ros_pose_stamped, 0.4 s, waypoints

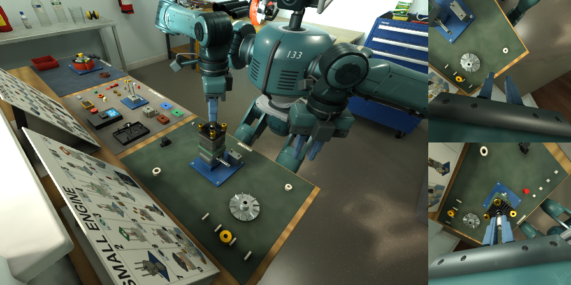R 439 6 208, -1 1 -100, -67 -74 0, 10. L 386 248 187, -1 0 -100, -59 81 0, 25. Base. Camera 791 319 528, -56 -49 -67, -67 74 2
right_pose: {position: {x: 0.4391, y: 0.0062, z: 0.2085}, orientation: {x: -0.934, y: 0.358, z: 0.005, w: 0.001}}
right_gripper: {position: 0.0095}
left_pose: {position: {x: 0.3865, y: 0.2480, z: 0.1873}, orientation: {x: 0.308, y: -0.951, z: -0.001, w: 0.003}}
left_gripper: {position: 0.0245}
base: {forward: 0.0000, left: 0.0000, turn_left: 0.000}

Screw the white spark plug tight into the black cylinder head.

right_pose: {position: {x: 0.4395, y: 0.0050, z: 0.2035}, orientation: {x: -0.932, y: 0.363, z: 0.002, w: -0.002}}
right_gripper: {position: 0.0065}
left_pose: {position: {x: 0.3866, y: 0.2480, z: 0.1875}, orientation: {x: 0.308, y: -0.951, z: 0.000, w: 0.003}}
